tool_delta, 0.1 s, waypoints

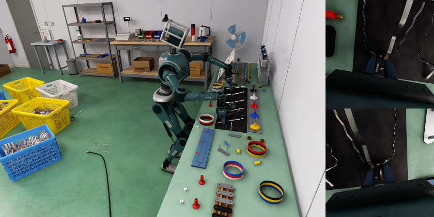R 407 869 1362, 17 98 -5, -27 0 -96, 21. L 626 868 1981, 16 98 -7, -36 0 -93, 22. Base. Camera 887, -3 47 88, 100 6 0

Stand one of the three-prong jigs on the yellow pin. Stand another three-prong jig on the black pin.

R500500499500500500479 L500499500500500500478 B500500500
